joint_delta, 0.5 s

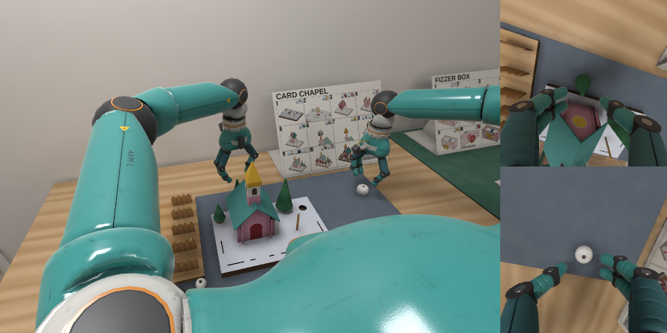R joints 85 70 -84 86 96 -75 18, 514 -343 900, 0 0 -100, 97 26 0, 47, tips 0 -33 146, 12 31 147, -12 31 147. L joints 105 31 -91 61 -75 80 -25, 566 53 955, 0 0 -100, 26 -97 0, 47, tips 0 32 146, 12 -31 147, -12 -31 147. Torso joints 478. Base. Camera -69 156 1429, 80 -18 -58, -24 -97 -3

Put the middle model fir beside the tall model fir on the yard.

R500499500500499500501501t500500500i500500500m500500500 L489494497497497493499491t500497499i500503499m500503499
